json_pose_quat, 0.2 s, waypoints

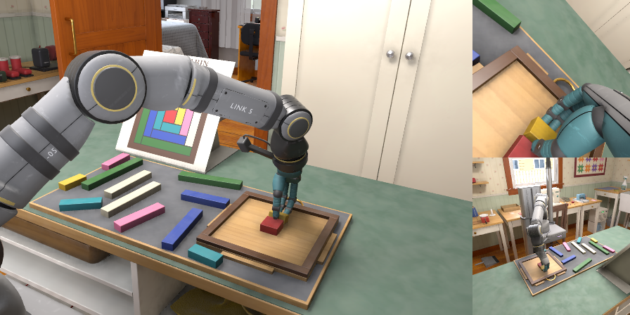R 528 -231 41, -31 3 -95, 95 -2 -31, 20, tips 12 20 104, 17 53 105, 3 54 105. Base. Camera -163 -468 466, 82 41 -39, 45 -89 4
{"arm": {"position": [0.528, -0.231, 0.041], "rotation": [0.122, -0.708, -0.688, 0.101], "gripper": 0.020, "thumb": [0.012, 0.020, 0.104], "index": [0.017, 0.053, 0.105], "middle": [0.003, 0.054, 0.105]}, "base": [0.000, 0.000, 0.000]}

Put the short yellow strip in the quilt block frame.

{"arm": {"position": [0.529, -0.230, 0.041], "gripper": 0.023, "index": [0.017, 0.055, 0.105], "middle": [0.003, 0.056, 0.105]}}
